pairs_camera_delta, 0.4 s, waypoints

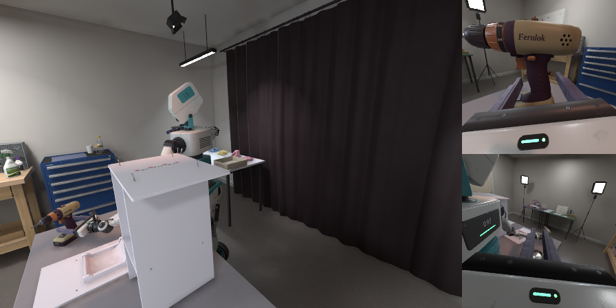R -541 -187 1676, -35 33 -88, -93 -5 35, 18. L -965 411 1135, -99 -1 16, 15 -41 90, 90. Base. Camera 703, -3 -98 -22

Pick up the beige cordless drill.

R: position x=+0 y=+0 z=+0 | L: rotation rx=+0.2 ry=+0.1 rz=-0.2 grip=-43
